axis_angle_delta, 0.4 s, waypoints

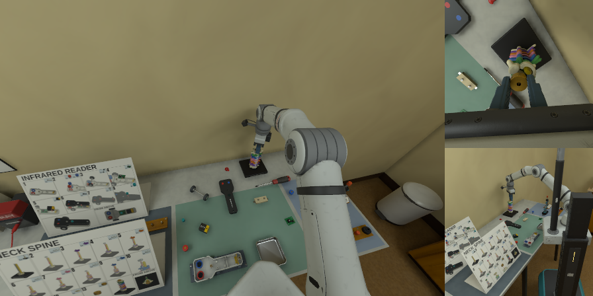R 494 540 180, 1 -1 -100, 86 51 1, 25. Base. Head 50 46. Camera -24 211 797, 45 53 -72, 77 -64 0

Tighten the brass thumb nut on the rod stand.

position: 0.0 0.0 0.1; rotation: -0.01 0.01 1.00 42.3; gripper: 4.0
base: 0.0 0.0 0.0
